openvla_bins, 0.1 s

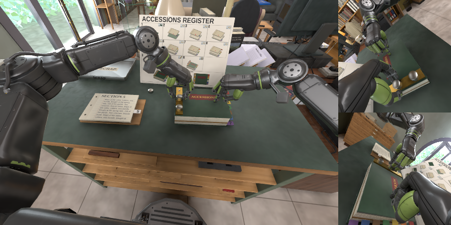R 186 -48 522, -34 53 78, -89 -46 -7, 0, tips 21 44 80, 17 50 125, 6 44 75, -10 40 66, -20 34 61. L 37 -65 515, 0 66 75, -100 0 0, 27, tips 14 -26 124, 23 -68 125, 6 -68 125, -10 -41 62, -22 -39 56. Base. Head 7 49. Camera 430, 0 -66 -75

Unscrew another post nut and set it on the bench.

128 128 128 128 128 128 0 128 128 128 128 128 128 128 128 128 128 128 128 128 128 128 128 128 128 128 155 159 71 128 128 128 128 128 128 128 128 128 128 128 129 128 128 128 128 128 128 128 128
